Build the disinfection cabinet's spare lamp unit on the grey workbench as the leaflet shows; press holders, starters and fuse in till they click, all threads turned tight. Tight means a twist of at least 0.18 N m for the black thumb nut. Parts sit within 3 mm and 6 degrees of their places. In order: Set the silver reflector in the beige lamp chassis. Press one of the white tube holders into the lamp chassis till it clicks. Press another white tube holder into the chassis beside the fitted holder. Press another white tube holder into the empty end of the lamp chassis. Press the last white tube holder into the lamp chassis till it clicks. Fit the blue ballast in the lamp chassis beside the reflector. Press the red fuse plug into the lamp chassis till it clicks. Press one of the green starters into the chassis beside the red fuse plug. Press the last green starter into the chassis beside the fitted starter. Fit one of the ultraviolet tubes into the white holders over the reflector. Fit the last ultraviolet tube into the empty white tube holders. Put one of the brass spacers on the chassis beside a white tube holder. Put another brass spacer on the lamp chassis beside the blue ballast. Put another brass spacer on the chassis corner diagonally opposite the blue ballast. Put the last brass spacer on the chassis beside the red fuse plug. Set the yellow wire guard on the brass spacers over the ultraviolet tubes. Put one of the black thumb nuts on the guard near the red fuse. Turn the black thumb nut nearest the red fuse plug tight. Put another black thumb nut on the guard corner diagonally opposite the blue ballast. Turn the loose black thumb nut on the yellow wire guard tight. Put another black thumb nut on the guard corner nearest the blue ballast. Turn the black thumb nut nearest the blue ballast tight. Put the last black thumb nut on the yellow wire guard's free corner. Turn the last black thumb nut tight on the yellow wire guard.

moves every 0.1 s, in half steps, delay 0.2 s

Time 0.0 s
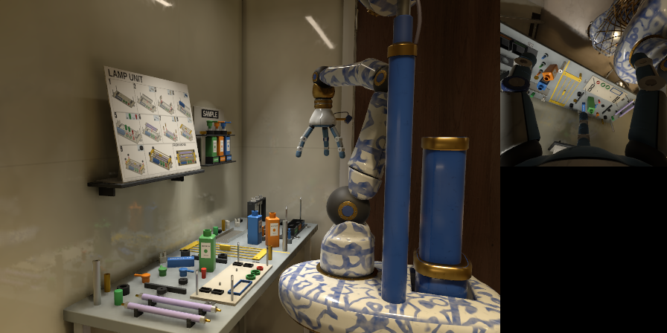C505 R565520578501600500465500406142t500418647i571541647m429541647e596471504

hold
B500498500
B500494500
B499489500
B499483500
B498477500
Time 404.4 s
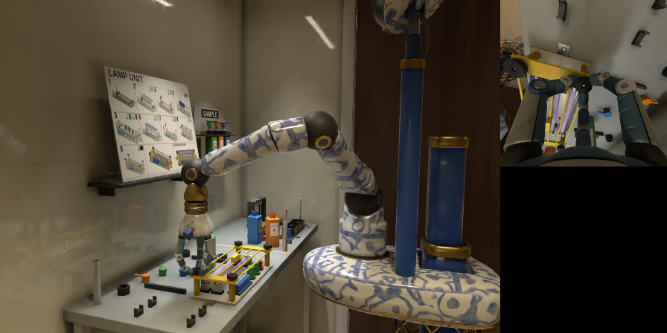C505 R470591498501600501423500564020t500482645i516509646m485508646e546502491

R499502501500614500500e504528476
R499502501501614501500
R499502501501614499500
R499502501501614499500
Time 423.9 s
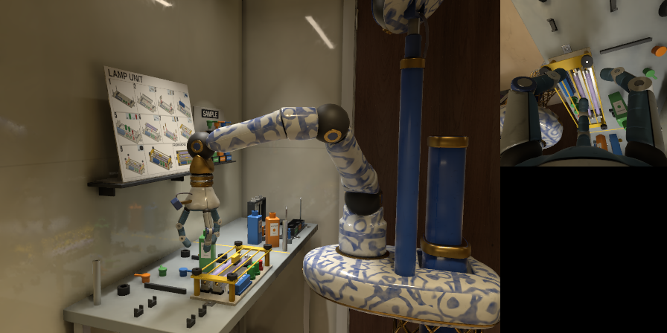C505 R474573500500600501452499588059t500462646i532518646m467519646e554496491

R516460507501430499500
R514464508501440499500
R511466506500454500500
R507464504500470500500e511486514
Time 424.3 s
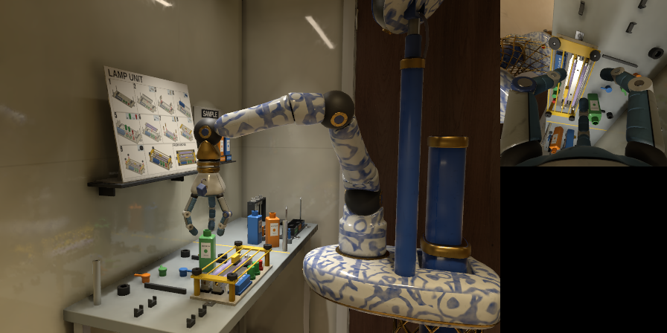C505 R478564501500600501414499551059t500462646i532518646m467519646e558487498

R504470501500484500500
hold
R500496500
hold
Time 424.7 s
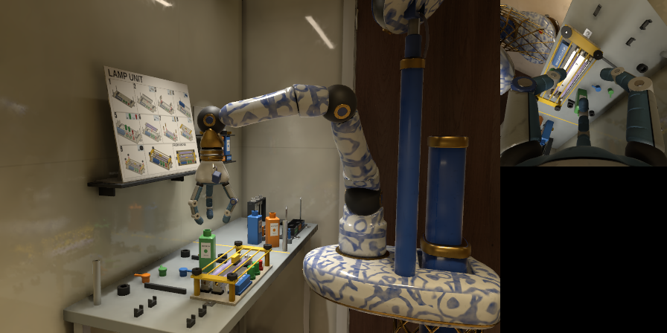C505 R479558502500600501404499528059t500462646i532518646m467519646e560484502

hold
hold
hold
hold
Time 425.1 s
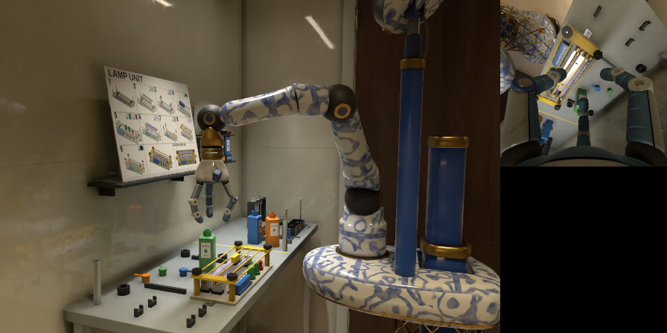C505 R479557502500600501404499528059t500462646i532518646m467519646e560484502

hold
hold
hold
hold
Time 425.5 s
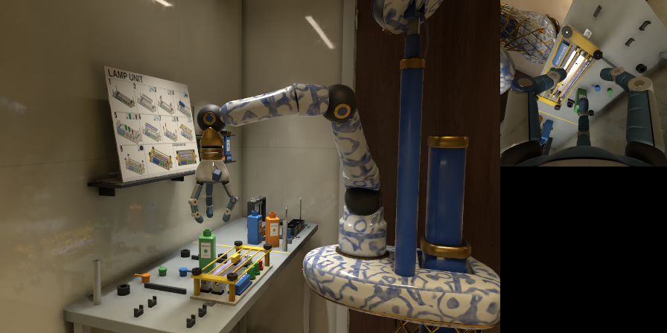C505 R479557502500600501404499528059t500462646i532518646m467519646e560484502

hold
hold
hold
hold
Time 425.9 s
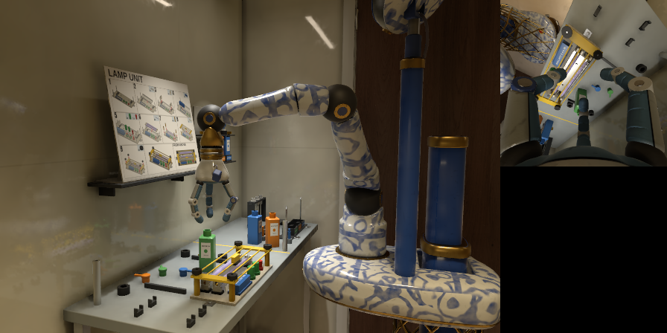C505 R479557502500600501404499528059t500462646i532518646m467519646e560484502

done
